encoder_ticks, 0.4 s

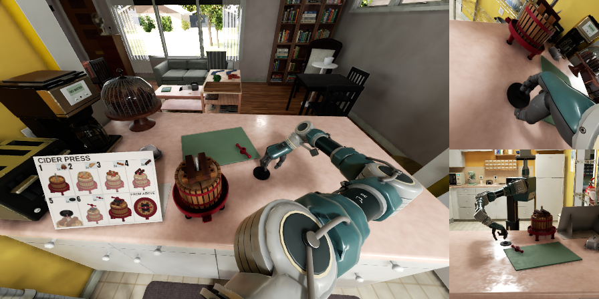R joints 110 131 -111 75 123 -84 -97, 134 -610 48, 9 8 -99, 77 63 12, 43, tips 15 18 124, 24 76 126, 6 76 125, -10 41 66, -21 40 59. Torso joints 770. Base. Head -61 41. Camera 89 -80 592, 37 -65 -66, -87 -49 0
3298,3534,780,2904,3448,1090,943,43,15,18,124,24,76,126,6,76,125,-10,41,66,-21,40,59,770,0,0,2048,1358,2519

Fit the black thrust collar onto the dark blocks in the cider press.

3272,3477,766,2958,3400,1100,948,44,15,18,124,23,76,126,6,76,125,-10,41,66,-21,40,59,770,0,0,2048,1358,2519
